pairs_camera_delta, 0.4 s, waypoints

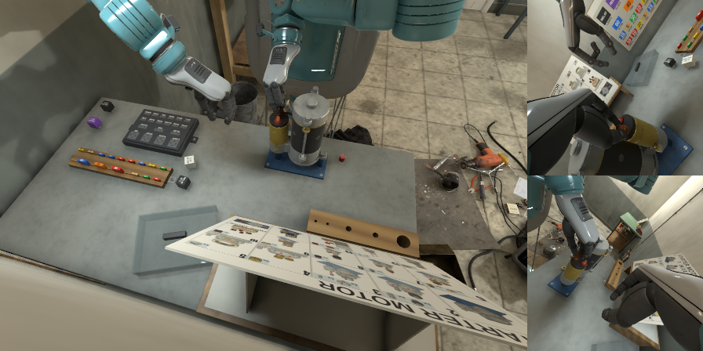R -94 -125 555, 4 52 86, 93 29 -22, 10, tips 15 29 124, 16 64 125, 6 44 74. L 42 -173 649, 18 67 72, 37 -72 58, 0, tips 15 -37 124, 16 -60 124, 7 -43 65. Base. Camera 668, -4 -52 -85

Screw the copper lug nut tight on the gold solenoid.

R: position x=+0 y=+0 z=+0 grip=+1 thumb thumb_x=+0 thumb_y=+0 thumb_z=+0 index index_x=+0 index_y=+0 index_z=+0 middle middle_x=+0 middle_y=+0 middle_z=+0 | L: position x=+0 y=+2 z=+0 rotation rx=+9.3 ry=+32.7 rz=+36.1 thumb thumb_x=+1 thumb_y=-13 thumb_z=-5 index index_x=+2 index_y=+9 index_z=-3 middle middle_x=+0 middle_y=-1 middle_z=-2 | base forward=+0 left=+0 turn_left=+0.0
